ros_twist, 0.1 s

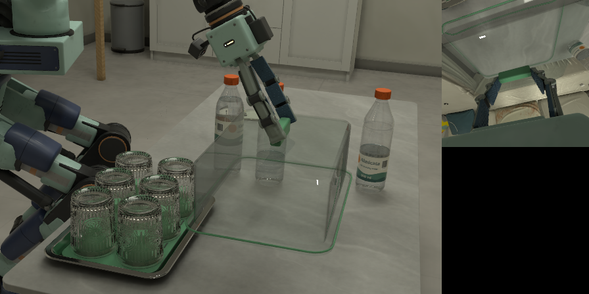R 535 -549 686, 49 -18 -85, 34 94 -1, 79. Base. Camera 384 -1471 1005, 6 93 -37, 100 -5 4

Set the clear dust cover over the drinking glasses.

twist: {linear: {x: -0.239, y: 0.045, z: 0.108}, angular: {x: -0.01, y: 0.06, z: 0.10}}
gripper: {position: 0.065}
cmd_vel: {linear: {x: 0.000, y: 0.000}, angular: {z: 0.00}}
